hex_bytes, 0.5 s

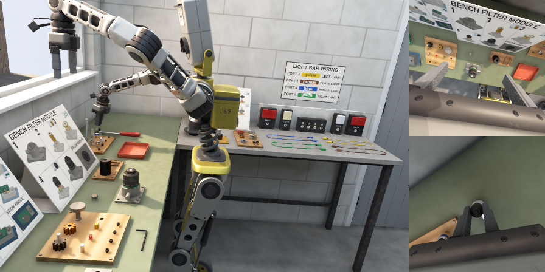R -566 539 1681, -24 97 8, 29 0 96, 23. L -436 157 997, 0 100 0, -2 0 100, 110. Base. Camera 605, 3 32 95, 100 -9 0

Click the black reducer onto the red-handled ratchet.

7C3813851800800800FFD800800800800800800000800800800
